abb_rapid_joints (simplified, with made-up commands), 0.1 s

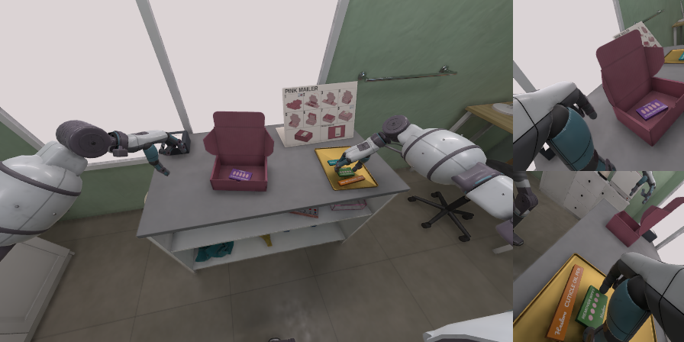R joints 62 61 -40 73 106 -79 -93, 686 -511 24, 10 1 -100, 4 100 1, 44, tips 22 13 152, 22 99 150, 9 55 91. L joints 55 55 -27 113 70 -60 9, 700 234 177, 4 -27 -96, -86 49 -17, 59, tips 21 -4 154, 21 -112 155, 9 -54 93. Torso joints 459. Base. Head -8 49. Camera 203 -10 635, 65 -9 -75, -14 -99 0
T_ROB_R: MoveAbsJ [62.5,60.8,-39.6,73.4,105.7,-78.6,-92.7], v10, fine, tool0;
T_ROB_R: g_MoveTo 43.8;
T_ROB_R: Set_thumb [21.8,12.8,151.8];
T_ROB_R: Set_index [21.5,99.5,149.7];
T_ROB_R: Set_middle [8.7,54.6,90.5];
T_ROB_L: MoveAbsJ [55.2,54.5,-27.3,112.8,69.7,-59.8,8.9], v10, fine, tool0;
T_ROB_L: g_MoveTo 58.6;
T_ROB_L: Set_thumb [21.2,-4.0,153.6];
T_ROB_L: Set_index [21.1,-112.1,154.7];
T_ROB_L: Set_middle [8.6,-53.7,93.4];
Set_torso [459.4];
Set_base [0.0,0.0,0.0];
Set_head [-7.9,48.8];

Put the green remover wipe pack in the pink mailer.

T_ROB_R: MoveAbsJ [62.5,60.7,-39.7,73.3,105.5,-78.6,-92.7], v20, fine, tool0;
T_ROB_R: g_MoveTo 27.2;
T_ROB_R: Set_thumb [21.9,23.2,147.9];
T_ROB_R: Set_index [23.5,89.6,140.5];
T_ROB_R: Set_middle [8.7,54.6,86.7];
T_ROB_L: MoveAbsJ [55.3,54.4,-27.3,112.7,69.7,-59.8,9.0], v10, fine, tool0;
T_ROB_L: g_MoveTo 58.9;
T_ROB_L: Set_thumb [20.9,-3.7,153.5];
T_ROB_L: Set_index [21.1,-112.3,154.7];
T_ROB_L: Set_middle [8.4,-53.5,93.9];
Set_base [-0.1,-0.1,0.0];
